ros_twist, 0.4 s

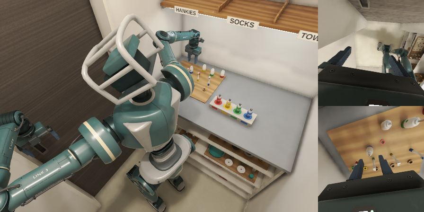R 303 -669 128, 0 0 -100, -99 -11 0, 44. L 311 402 251, 0 0 -100, 0 -100 0, 110. Base. Camera -375 241 943, 51 -40 -76, -69 -72 -9

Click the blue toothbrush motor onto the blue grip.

right_twist: {linear: {x: 0.012, y: -0.006, z: -0.019}, angular: {x: 0.00, y: 0.00, z: 0.00}}
right_gripper: {position: 0.044}
left_twist: {linear: {x: 0.000, y: 0.000, z: 0.000}, angular: {x: 0.00, y: 0.00, z: 0.00}}
left_gripper: {position: 0.110}
cmd_vel: {linear: {x: 0.000, y: 0.000}, angular: {z: 0.000}}
